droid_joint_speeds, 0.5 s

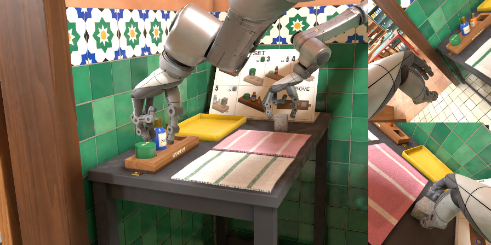R joints 41 90 -62 123 -133 43 -123, 483 -353 883, 0 0 -100, 99 14 0, 58, tips 13 14 134, 26 88 135, 7 88 136, -11 43 71. L joints 48 92 -68 134 43 -47 66, 544 351 976, 0 0 -100, -98 18 0, 40, tips 14 -23 134, 26 -79 135, 6 -78 135, -11 -43 71. Torso joints 740. Base. Camera 106 1058 1186, 46 -86 -22, -88 -47 -4

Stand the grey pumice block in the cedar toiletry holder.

[-0.04, -0.04, -0.01, -0.03, -0.07, -0.01, 0.02, 0.44, 0.000, 0.000, 0.000, 0.000, 0.000, 0.000, 0.000, 0.000, 0.000, 0.000, 0.000, 0.000, 0.00, 0.00, 0.00, 0.00, 0.00, 0.00, 0.00, 0.62, 0.000, 0.000, 0.000, 0.000, 0.000, 0.000, 0.000, 0.000, 0.000, 0.000, 0.000, 0.000, 0.000, 0.000, 0.000, 0.000]
